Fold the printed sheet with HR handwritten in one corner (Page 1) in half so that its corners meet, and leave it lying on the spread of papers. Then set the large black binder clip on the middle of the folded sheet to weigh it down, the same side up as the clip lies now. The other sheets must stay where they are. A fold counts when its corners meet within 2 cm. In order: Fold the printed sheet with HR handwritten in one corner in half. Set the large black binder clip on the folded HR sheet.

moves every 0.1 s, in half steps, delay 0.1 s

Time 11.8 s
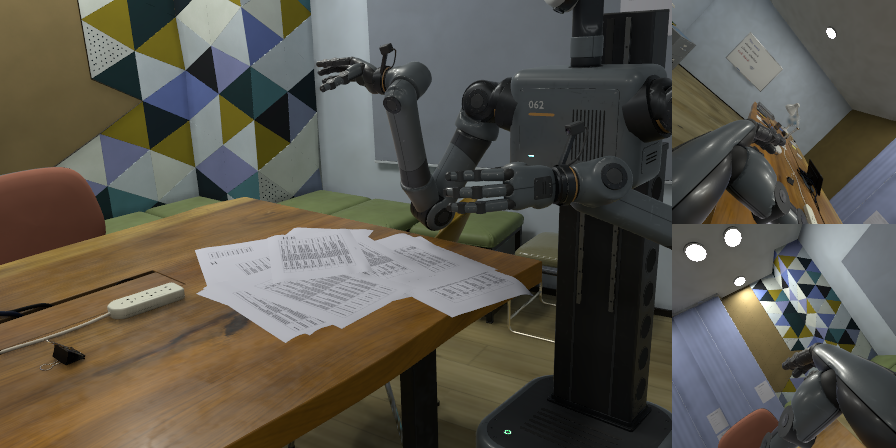C517 R491525637402518501495468595096t517487622i529606624m506607625r482607621e553609638 L548560501412506547547510588096t517513622i529394624m506393625r482393621e680603513

hold
Lt507496501i500497499m500499500
Lt537474501i501488494m500491498r500496499
Lt558444488i503473483m500475493r499487495
Lt551419468i504468476m500467487r497473485
Lt511412454i503476481m500470484r497470480
Lt483435463m500479484
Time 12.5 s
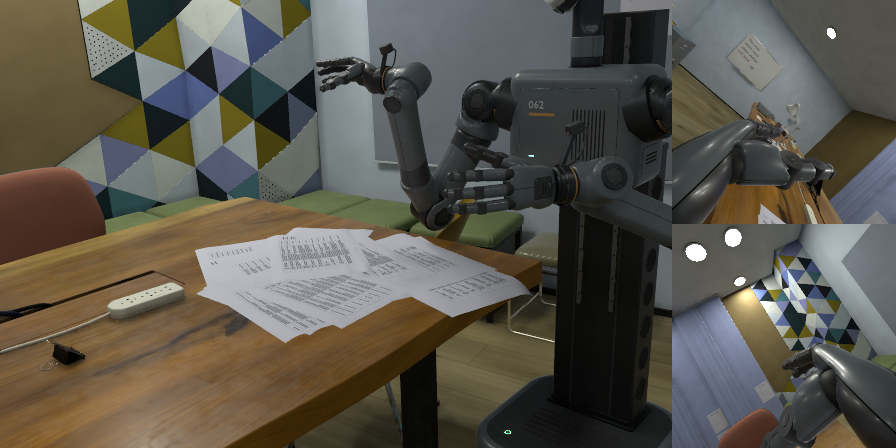C517 R491525637402518501495468595096t517487622i529606624m506607625r482607621e553609638 L548560501412506547547510588075t576462612i531372611m506369618r481379615e680603513

Lm500488489r499490491
Li500500499r500496495
Lt494496498i500500499
L498500500t499499499i500500499
L490502503498502500500i501495494r500499499
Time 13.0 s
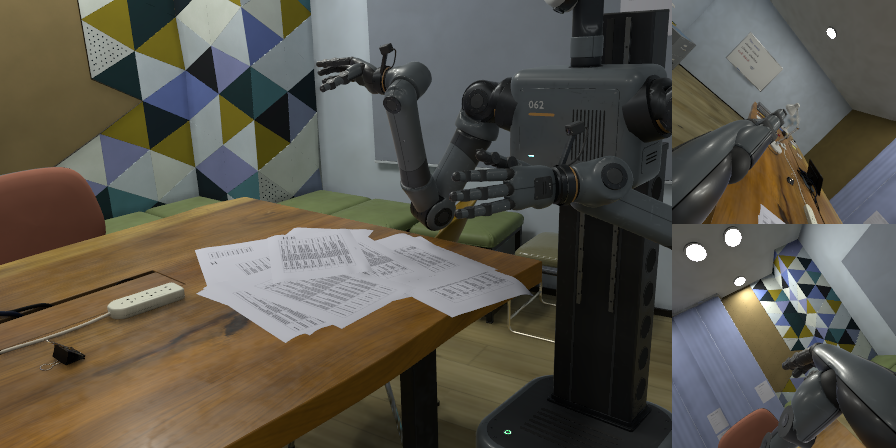C517 R491525637402518501495468595096t517487622i529606624m506607625r482607621e553609638 L548560501412506547547510588026t560398574i533362602m506347602r478357598e680603513

L479504509496504503500t498499500
L464506515495508505500t499500500
L451510521493512507500e465496485
L438514531489516508500i500501500e455492480
L429518543487518508500t499500500e444490480
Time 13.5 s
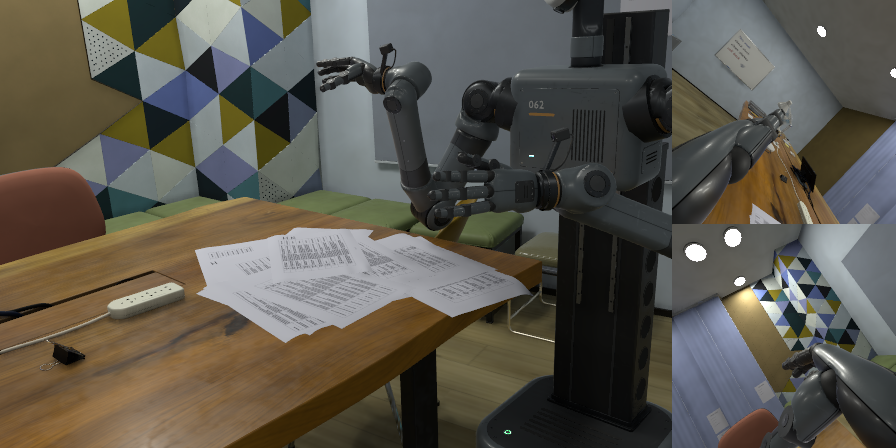C517 R491525637402518501495468595096t517487622i529606624m506607625r482607621e553609638 L540561505415505552552515584027t558397574i533360600m506347602r478356597e674603511

L419522556483520509500e434488479
L415526569477524509500i501495494e426482481
L413532584473528510500e418476482
L417538593469532511500
L422544598465534511500
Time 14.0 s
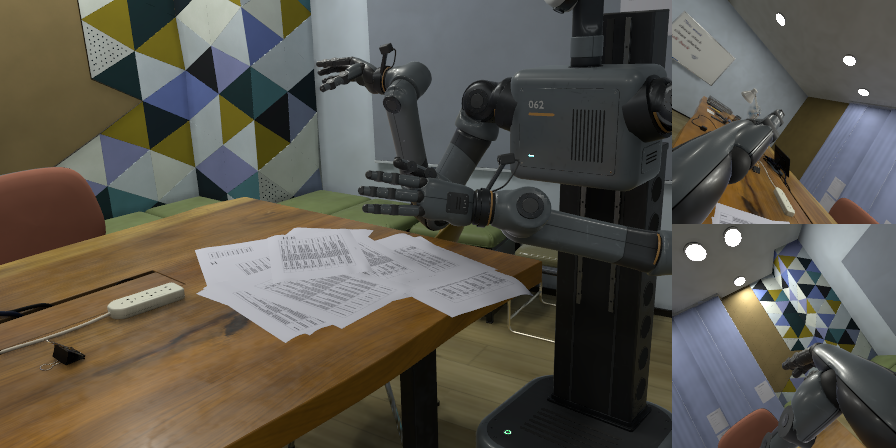C517 R491525637402518501495468595096t517487622i529606624m506607625r482607621e553609638 L519568523427509568567535566026t557397574i533361601m506347602r478356597e655598506

L430550599461536512500
L442556598455538511500i500501500e410446493
L454560586451538509500
L466562570447538510500i500497496
L477560550445540510500
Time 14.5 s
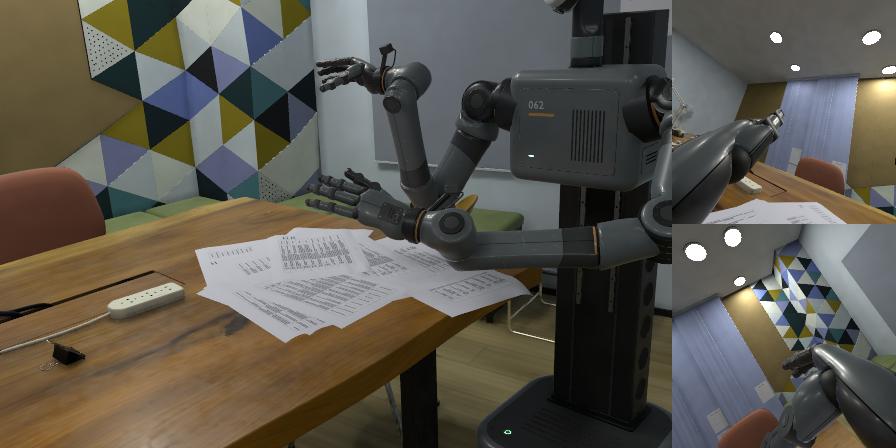C517 R491525637402518501495468595096t517487622i529606624m506607625r482607621e553609638 L502583550453532582577560521026t557397574i533363603m506347602r478356597e630585503

L484554529445538508500
L489542506442536506500
L494528485442534506500
L495514468444532506500
L496500460448528504500
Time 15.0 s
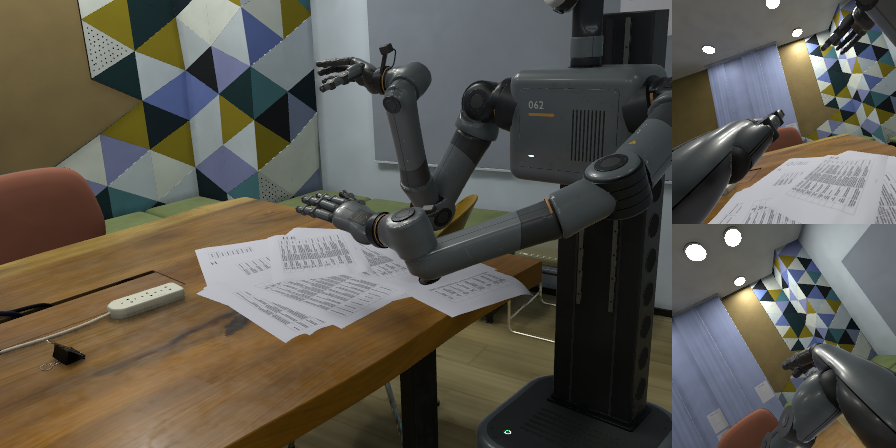C517 R491525637402518501495468595096t517487622i529606624m506607625r482607621e553609638 L498598555476570567568561460027t557397574i533360601m506347602r478356597e610566507

L497486454452524503500e461436524
L497476454458522502500e468440527
L498468458464518501500
L499468464468514501500
L500472472476510502500
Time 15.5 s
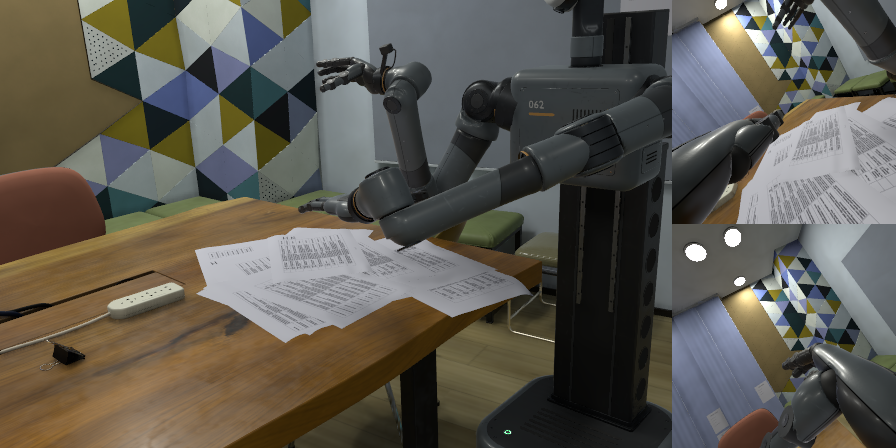C517 R491525637402518501495468595096t517487622i529606624m506607625r482607621e553609638 L498595542485592536553538424027t557397574i533360601m506347602r478356597e601550514

L499478480484506500500
L501486490492502499500
hold
hold
hold
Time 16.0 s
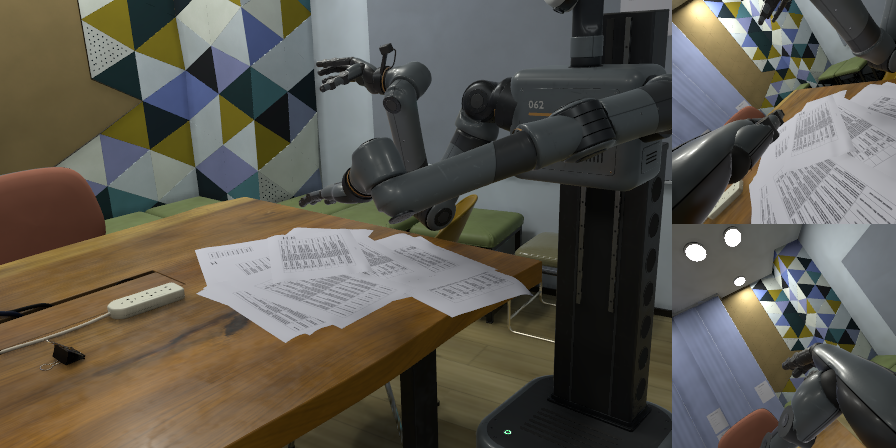C517 R491525637402518501495468595096t517487622i529606624m506607625r482607621e553609638 L498590536486596524549528417027t557397574i533360601m506347602r478356597e599545516

Rt500499499i500502499 L500500500
Rt500492497i501509496m500505498r500502499
Rt500484492i502517490m500513493r499509495
Rt500480488i502521485m500518487r498516490
Rt500484487i502516487m500518486r498517488
Ri501510490m500512489
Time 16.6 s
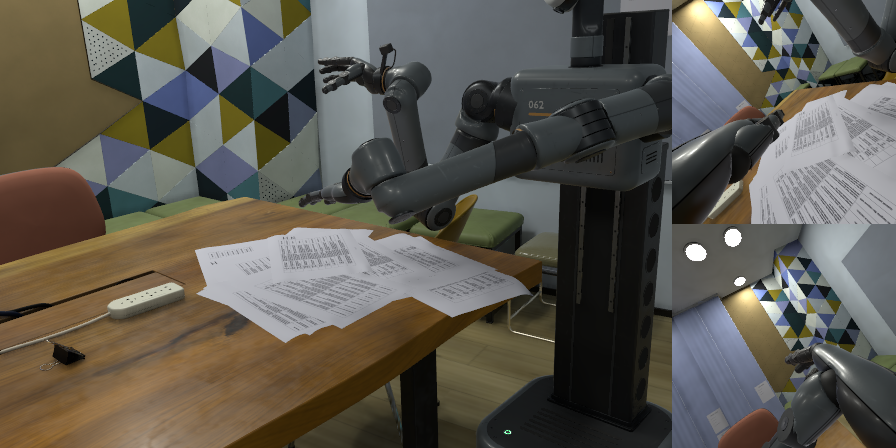C517 R491525637402518501495468595096t517472615i531621616m506619618r481615616e553609638 L498590536486596524549528417027t557397574i533360600m506347602r478356597e599545517

Rt500496496i501505495r499508493
Rr499506495
Rm500501500
R500498498
R499494490506496499500
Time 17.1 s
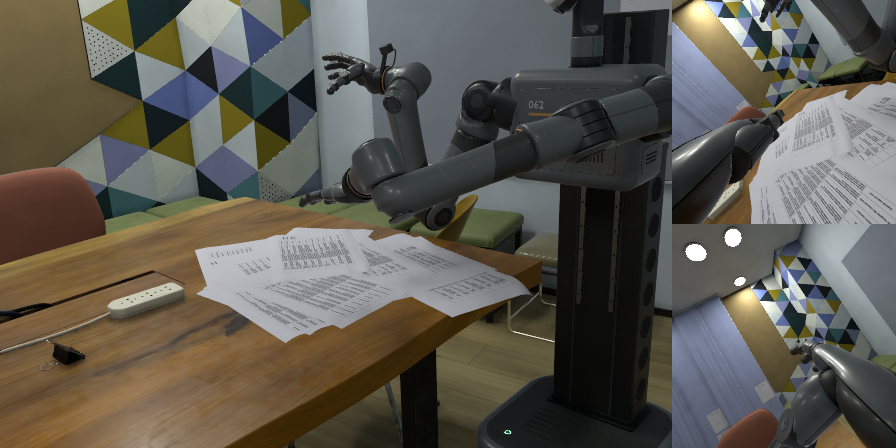C517 R491525637402518501495468595096t517463607i532630607m506631607r480630605e553609638 L498590536486596524549528417027t557397574i533360600m506347602r478356597e599545517

R494488475516490500500
R490480457526484498500
R487474439534480499500e477484522
R488470421546476499500e472480530
R490472404559472499500e471476535
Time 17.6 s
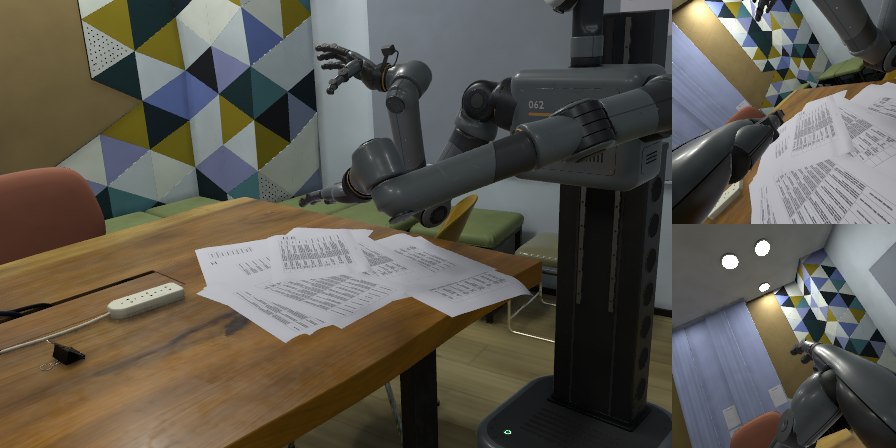C517 R489521628402519494485451586096t516463606i532630607m506631608r479631604e550607641 L498590536486596524549528417027t557397574i533360600m506347602r478356597e599545517

R496476387567468500500e467470537
R501486370577464503500e464464542
R508498359588464507500e462458546
R515516352596464510500e461450550
R521538351601462513500e463440552
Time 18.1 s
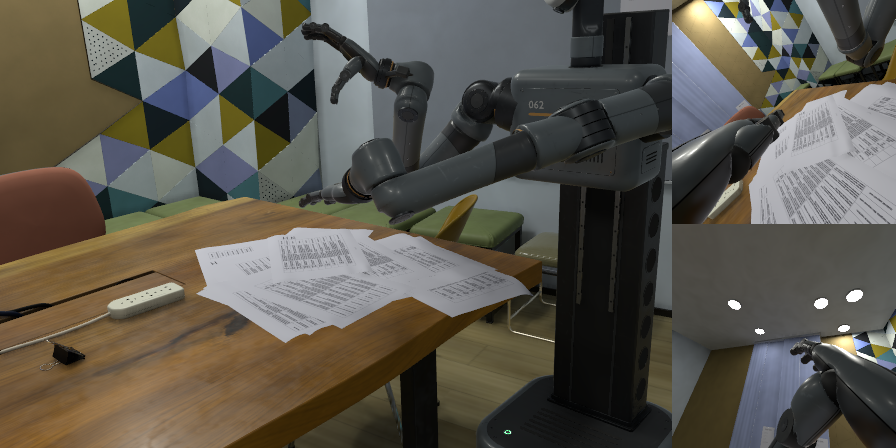C517 R488516595406527481469410529096t517463606i532630607m506631608r479631604e540598651 L498590536486596524549528417027t557397574i533360600m506347602r478356597e599545517

R525560357597460516500e465434552 Li500501500
R529580366591458513500e465424550 Li500497496
R529596382578454505500e469414547
R528606403562454493500e470406545
R525610426545456477500e476400540
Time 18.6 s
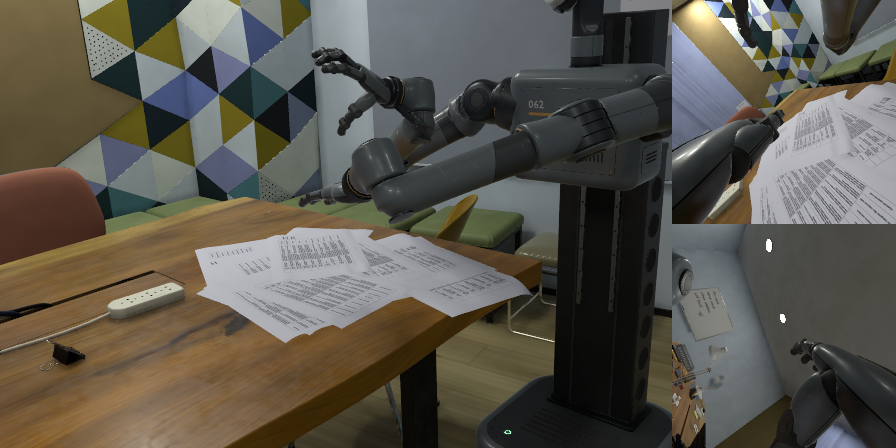C517 R495534557410535473487421440096t517463606i532630607m506631608r479631604e529578664 L498590536486596524549528417027t557397574i533361601m506347602r478356597e599545517

R519604451528464459500e483394537
R510596474518476445500e491390532 Li500501500
R504586497511490436500e500386528
R496576515504502431500e510388527 Li500497496
R486562530500514431500e519392521
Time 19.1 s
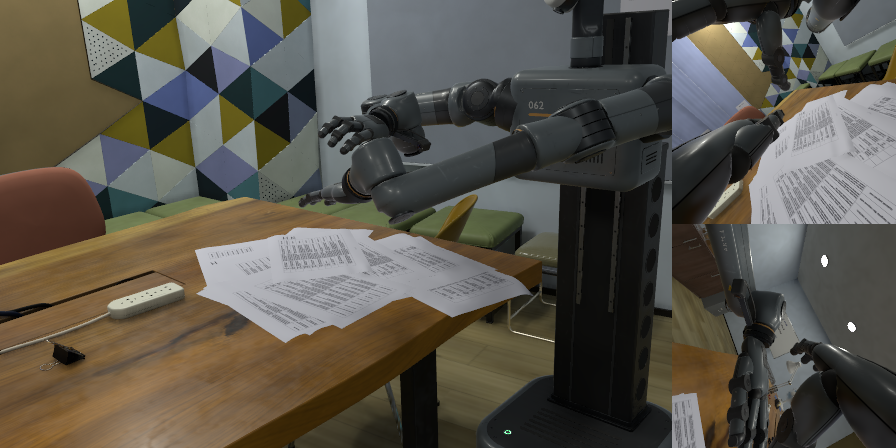C517 R501564545441573466482446418096t517463606i532630607m506631608r479631604e525549672 L498590536486596524549528417026t557397574i533363603m506347602r478356597e599546517

R478548544499524436500e527396518
R471534553497532440500e535402515
R468522557494536446500
R465512562493538454500
R465508564494536460500
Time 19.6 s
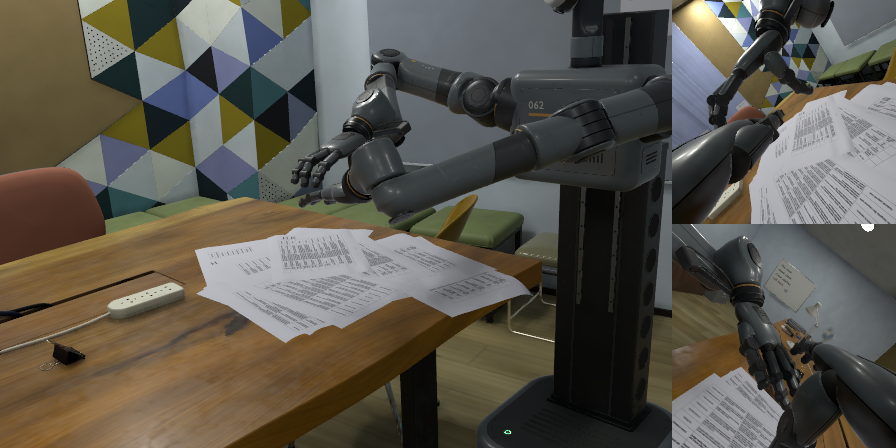C517 R496578558485595472437469429096t517463606i532630607m506631608r479631604e533522677 L498590536486596524549528417027t557397574i533360601m506347602r478356597e599546517

R465506564493534467500e542442508
R467502562494532475500e538456509
R470498557495528482500
R475498550496524486500
R482496539497520490500
